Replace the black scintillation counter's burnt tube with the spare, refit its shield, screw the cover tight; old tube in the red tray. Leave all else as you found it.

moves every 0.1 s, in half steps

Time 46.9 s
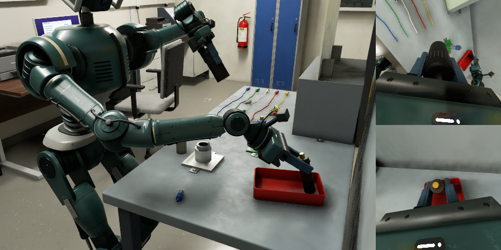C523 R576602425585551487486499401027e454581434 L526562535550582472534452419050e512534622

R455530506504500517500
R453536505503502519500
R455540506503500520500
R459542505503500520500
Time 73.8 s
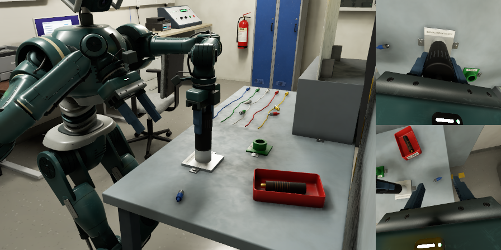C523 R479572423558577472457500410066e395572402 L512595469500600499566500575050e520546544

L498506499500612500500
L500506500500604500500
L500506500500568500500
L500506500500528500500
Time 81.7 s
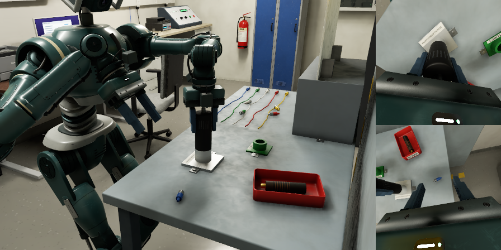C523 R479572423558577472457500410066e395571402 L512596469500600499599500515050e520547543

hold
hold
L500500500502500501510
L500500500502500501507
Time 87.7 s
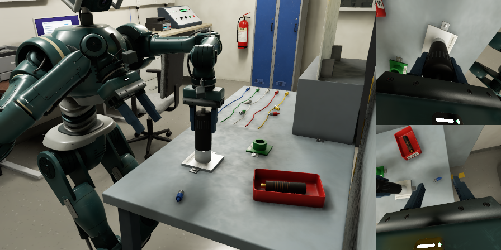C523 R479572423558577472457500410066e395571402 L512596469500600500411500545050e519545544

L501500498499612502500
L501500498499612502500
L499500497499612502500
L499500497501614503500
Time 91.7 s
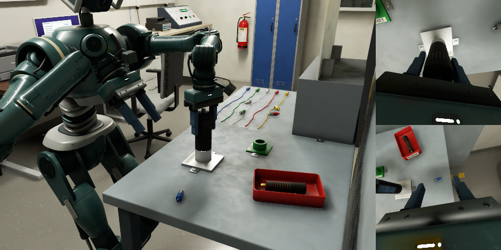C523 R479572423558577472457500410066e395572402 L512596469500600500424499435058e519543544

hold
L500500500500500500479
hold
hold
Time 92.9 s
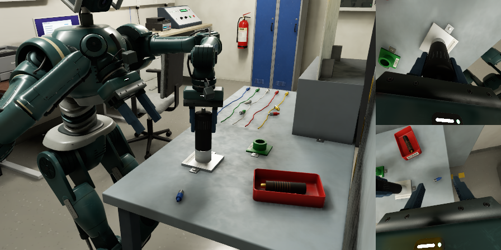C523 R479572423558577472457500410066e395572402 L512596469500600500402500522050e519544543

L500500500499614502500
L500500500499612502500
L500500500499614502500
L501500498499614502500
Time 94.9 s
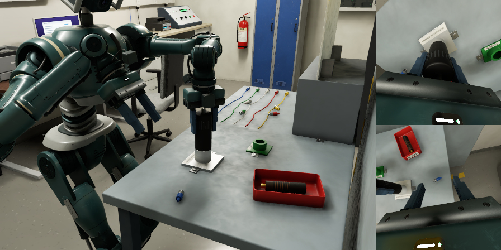C523 R479572423558577472457500410066e395572402 L512596469500600500596500527050e519547543

hold
hold
L500500500500504500521
hold
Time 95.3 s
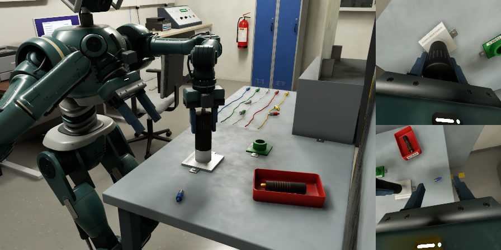C523 R479572423558577472457500410066e395572402 L512596469500600500598500521054e519547543

hold
hold
L500498500
L500488500
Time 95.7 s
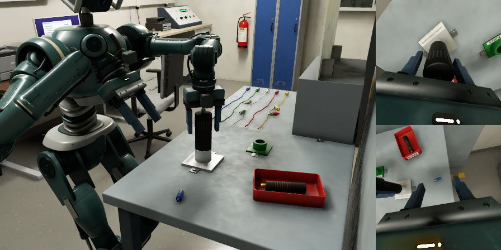C523 R479572423558577472457500410066e395572402 L512596469500600500598500520071e519547543

L500474500500500500509
L500450500
L500428500500500500518
L500410504498498499500
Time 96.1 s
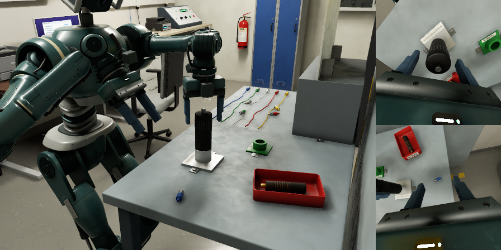C523 R479572423558577472457500410066e395572402 L512586469500600500598500520088e519542543

L503406510496496499505
L506428528490490494500
L508456544481482488500
L511478554476478486500
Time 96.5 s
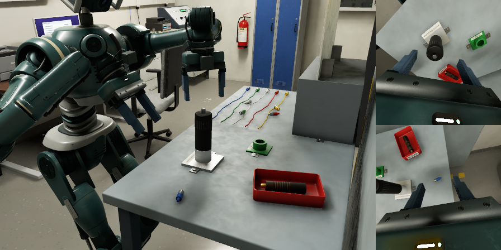C523 R479572423558577472457500410066e395572402 L513571474505600492596497528093e521534551

L511486554475478488505
L509490553475478488500
L509492553477478488500
L510492551478480489500
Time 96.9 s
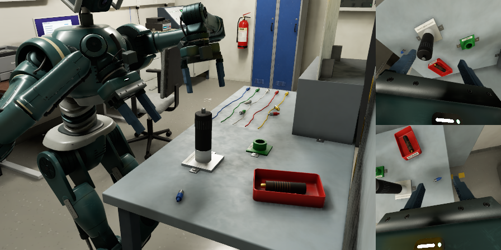C523 R479572423558577473457500410066e395572402 L515568486517595475590495544098e526535569

L508492544480482490500
L506494533486488492500
L503496519491492494503
L501498507
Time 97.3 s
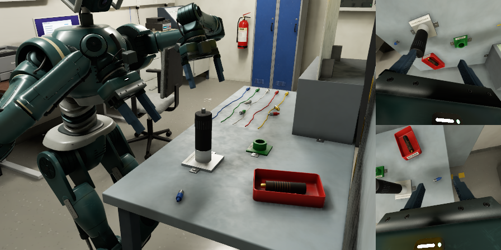C523 R479572423558577472457500410066e395572402 L517567493526591467585495553100e526536580

hold
hold
hold
hold
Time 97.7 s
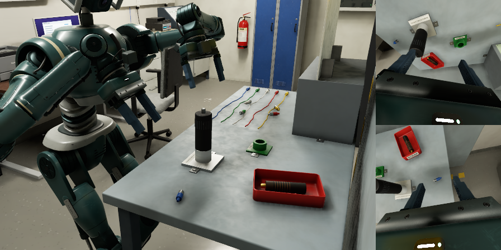C523 R479572423558577472457500410066e395572402 L517567493526591467584495553101e526536580

hold
hold
hold
hold
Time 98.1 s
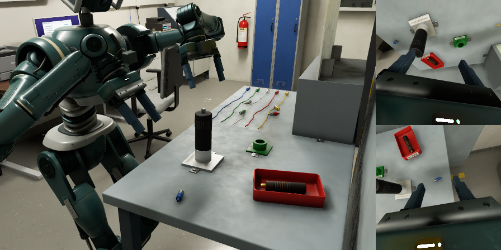C523 R479572423558577472457500410066e395572402 L517567493526591467584495553101e526536580

done
